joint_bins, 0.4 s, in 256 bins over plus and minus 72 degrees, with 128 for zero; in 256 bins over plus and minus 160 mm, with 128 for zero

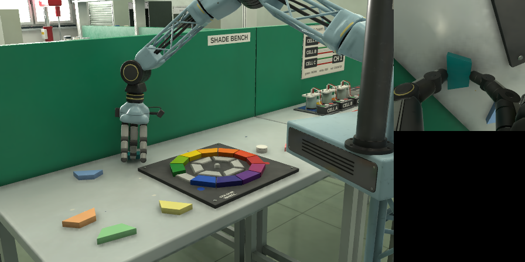R joints -19 59 27 77 -26 46 -116, 718 493 25, 0 11 -99, -98 22 2, 37, tips 0 -33 177, 30 125 157, 0 28 178, -30 125 157. Torso joints 581. Base. Camera -628 779 496, 89 -35 -29, -37 -93 -3

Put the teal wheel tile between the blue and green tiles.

121 114 116 144 138 118 174 38 128 128 128 128 128 128 128 129 129 128 128 128 128 128 128 128
